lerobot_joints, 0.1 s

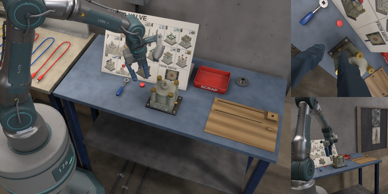R joints -47 14 111 -3 45 105, 388 371 142, 14 11 -98, 82 54 18, 33. Torso joints 110. Base. Camera 730 -508 1055, -24 62 -75, 94 35 -1
{"j1.pos": -46.8, "j2.pos": 14.4, "j3.pos": 110.6, "j4.pos": -2.5, "j5.pos": 44.6, "j6.pos": 105.0, "grip.pos": 37, "t1.pos": 110.0, "forward.pos": 0.0, "left.pos": 0.0, "turn_left.pos": 0.0}

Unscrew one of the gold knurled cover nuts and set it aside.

{"j1.pos": -44.9, "j2.pos": 16.2, "j3.pos": 107.7, "j4.pos": -9.7, "j5.pos": 47.7, "j6.pos": 135.8, "grip.pos": 37, "t1.pos": 110.0, "forward.pos": 0.0, "left.pos": 0.2, "turn_left.pos": 0.0}
